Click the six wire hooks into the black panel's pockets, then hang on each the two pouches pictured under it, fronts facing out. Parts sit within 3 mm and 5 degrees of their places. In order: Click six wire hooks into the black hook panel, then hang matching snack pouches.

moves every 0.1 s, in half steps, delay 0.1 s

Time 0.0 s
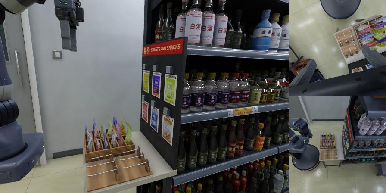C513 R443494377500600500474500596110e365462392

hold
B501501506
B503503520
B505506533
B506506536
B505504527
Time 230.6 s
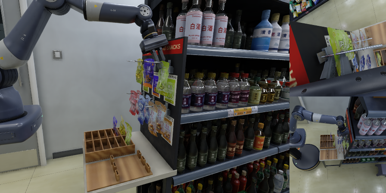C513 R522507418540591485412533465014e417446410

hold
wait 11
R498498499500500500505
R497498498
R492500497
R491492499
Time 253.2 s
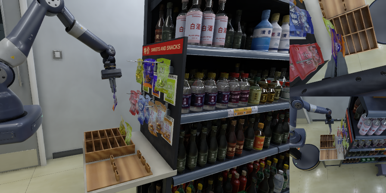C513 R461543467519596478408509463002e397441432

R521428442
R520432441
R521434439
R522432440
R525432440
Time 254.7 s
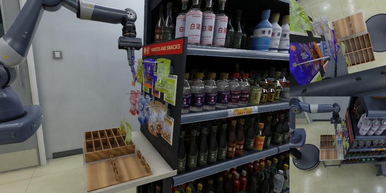C513 R487506442510596474407500463002e405440420

hold
hold
R506502499
R510504500
R512504501
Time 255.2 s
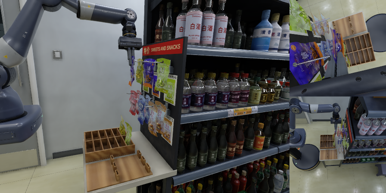C513 R488506442511596474407500463002e406441420

R510502502
R509502501
R509502501
hold
hold
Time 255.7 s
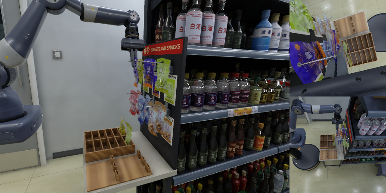C513 R491507442511596474407500463002e409443421

hold
hold
hold
R517500504498496499500
R536502511500490497500
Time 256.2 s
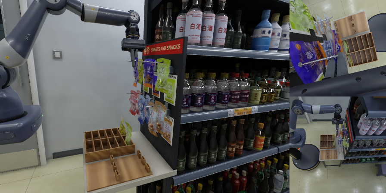C513 R491507443511596474407500462002e410444422

R540504513502484497500
R534500511503482495500
R518498505
hold
hold
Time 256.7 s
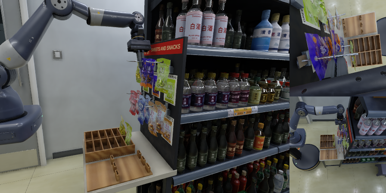C513 R500508446516596477412503452002e414448423

hold
hold
hold
hold
hold
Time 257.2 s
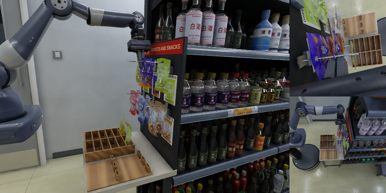C513 R500508446516596477412503452002e414448423

R497500498500500500516
hold
hold
hold
R498494499501500498500
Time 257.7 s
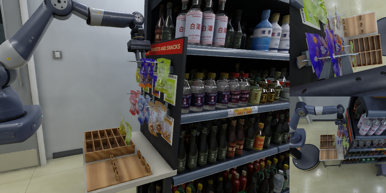C513 R500508446516596477412503452018e414447423

R496484502503500495500
R495472504504500491500
R494458508508498486500
R493450510509498484500
R494452508509500484500
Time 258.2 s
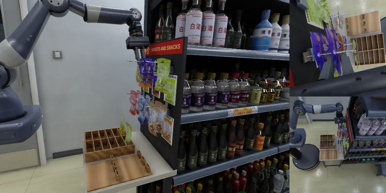C513 R499501447524595481413513452018e408443421

R495462507506500487500
R497478505
R497492500501500498500
hold
hold
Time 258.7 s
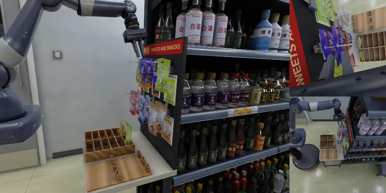C513 R498495449531594485414520453018e405440420

hold
R474498489501504498500
R447498478502508494500
R421498469503512492500
R412506468503514495500
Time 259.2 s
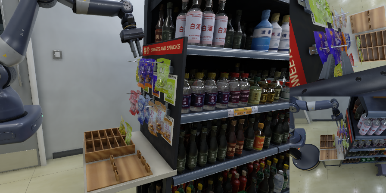C513 R491495446533593485413524457018e394434415

R419526473503512495500
R437548482502508494500
R462572495501504496500
R481590506502502497500
R492600511502502497500
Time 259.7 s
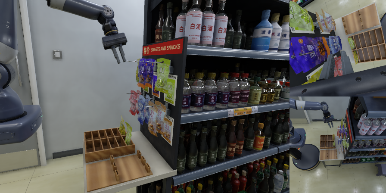C513 R474508441537592484411529464018e383429411

R494600513502500497500
R495602514502500497500
R495600514
R495600514501500496500
R495602514
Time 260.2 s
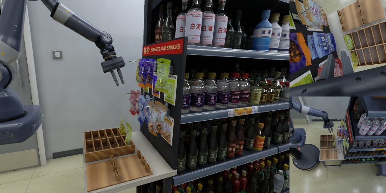C513 R473533445539591485412532465018e391433417

R498600513502498497500
R501598513502498497500
R505594513502500497500
R514588515
R521578512501500498500
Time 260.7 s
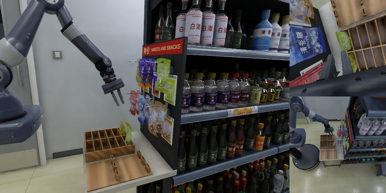C513 R473564450542590486413535465018e407446430

R525570510
R523554509
R517534504
R509514501
hold
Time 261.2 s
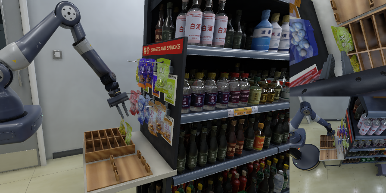C513 R479578452542590487413536465018e416455435

R498498499
hold
R500500497
R505514496498500503500
R511530495497500508500
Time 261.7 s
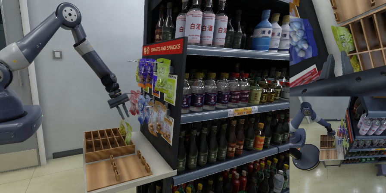C513 R479579452542590487413535465018e417456436

R510540492496500509500
R505542489495500511500
R500542486496500509500
R499542484498500506500
R498536486499500504500
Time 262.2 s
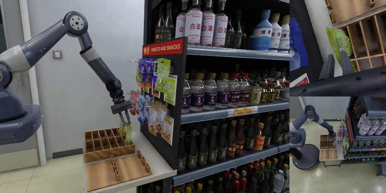C513 R481590450534592483411527464018e423464437

R498528489
R499514492
hold
hold
R498498499500500500491
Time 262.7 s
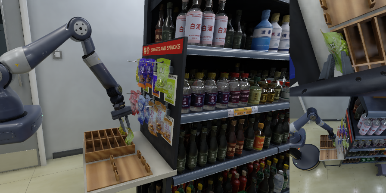C513 R481596448532593482410525464018e426468438

R498498499500500500491
R500500500500500500491
hold
R498498499500500500495
hold
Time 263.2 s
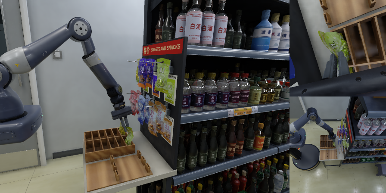C513 R481596448532593482410524464007e426468438

hold
R500500497
hold
hold
hold
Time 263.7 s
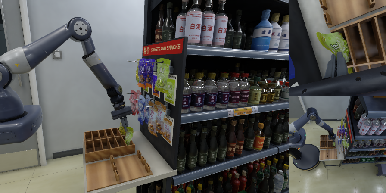C513 R481596448532593482410524464002e426468438

hold
hold
R500498500
hold
hold
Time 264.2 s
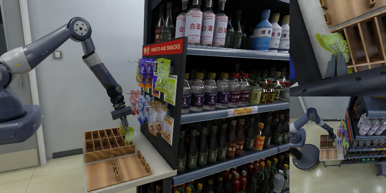C513 R481596448532593482410524464002e426468438

hold
R498476499503500495500
R498450499505500489500
R497432498507500483500
R495422497505500482500
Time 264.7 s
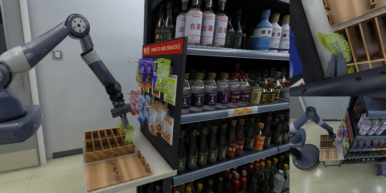C513 R481589448537591485412530465002e422461435

R489416495503500492500
R481410492498500503500
R477410491496500509500
R477410491498500510500
R478408487498500510500
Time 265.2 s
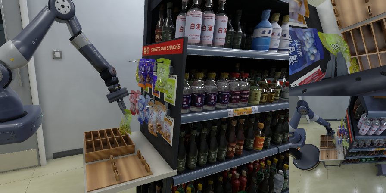C513 R477566447539591485412532465002e408445427

R482408480495500511500
R489412470495502511500
R496414461496502509500
R507420449497500508500
R514426442497500508500
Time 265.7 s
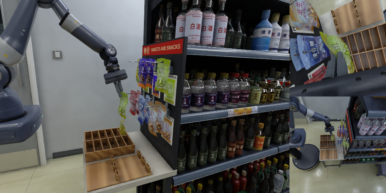C513 R475542440531593482410523464002e397435417

R518432437497500508500
R521434434497500508500
R523434433497500508500
R521436434495500507500
R521436434495500507500
